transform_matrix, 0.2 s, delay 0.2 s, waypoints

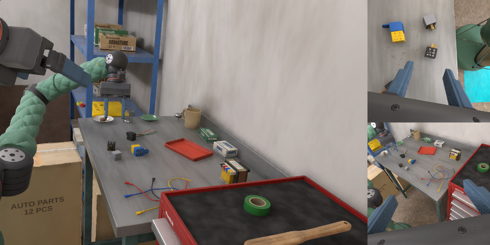R 543 -67 402, 0 88 -47, 100 3 6, 110. L 263 559 120, 25 -39 -89, -86 -52 -1, 50. Camera 929 -486 522, -33 89 -31, 92 38 11
right matrix: -0.072 0.997 0.002 0.543 0.474 0.032 0.880 -0.067 0.878 0.065 -0.475 0.402; gripper: 0.110
left matrix: 0.453 -0.856 0.248 0.263 -0.762 -0.517 -0.390 0.559 0.463 -0.012 -0.887 0.120; gripper: 0.050

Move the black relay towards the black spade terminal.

right matrix: -0.073 0.997 0.003 0.543 0.473 0.032 0.880 -0.067 0.878 0.066 -0.474 0.402
left matrix: 0.442 -0.869 0.220 0.265 -0.781 -0.494 -0.382 0.548 0.441 -0.003 -0.898 0.068
